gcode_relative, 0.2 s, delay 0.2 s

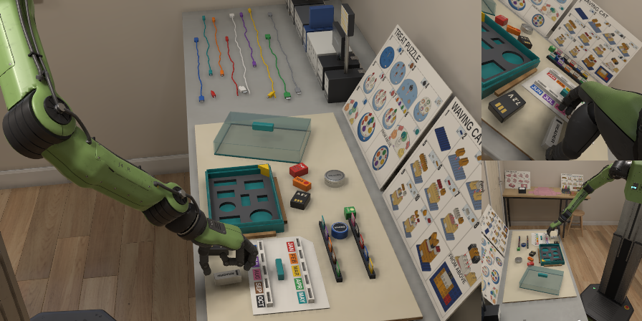R 214 -561 870, 1 -2 -100, 82 -57 2, 67, tips 15 6 125, 24 88 125, 6 88 125, -10 40 66. Base. Camera -444 -1300 1789, 58 60 -55, 69 -72 -5

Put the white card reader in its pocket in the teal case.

G91 G1 X-1.5 Y-1.2 Z-6.8 A-0.1 B-0.2 C0.0 S66.9
